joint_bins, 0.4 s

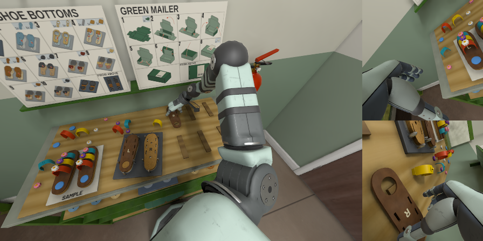R joints 134 27 -25 95 -45 -19 -89, 521 -354 932, 29 -11 -95, 39 92 1, 55, tips 12 -7 104, 13 85 105, 6 36 62, -8 34 55. L joints 157 -10 -54 118 -50 -13 -13, 448 356 1106, 0 0 -100, -100 0 0, 81, tips 13 10 103, 18 -89 104, 3 -89 105, -11 -90 102. Torso joints 724. Base. Head -41 49. Camera 112 -53 1454, 49 -43 -76, -66 -75 0

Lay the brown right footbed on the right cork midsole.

118 133 134 114 126 125 129 174 128 128 128 128 128 128 128 128 128 128 128 128 128 128 128 128 128 128 128 255 128 128 128 128 128 128 128 128 128 128 128 128 128 128 128 128 128 128
